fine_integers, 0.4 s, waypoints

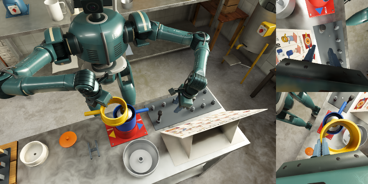R 397 -83 285, -17 19 -97, 74 67 0, 4. L 453 264 158, -12 -22 -97, -91 42 1, 42. Base. Camera 844 -93 926, -57 21 -80, 35 94 1
39714,-8254,28492,-11803,-26504,-1459,383,45304,26426,15762,15776,-24532,1813,4223,0,0,0

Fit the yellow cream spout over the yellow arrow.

37549,-4492,26816,-9196,-27405,-1198,0,45319,26450,15722,15775,-24529,1823,4223,-9,1,0
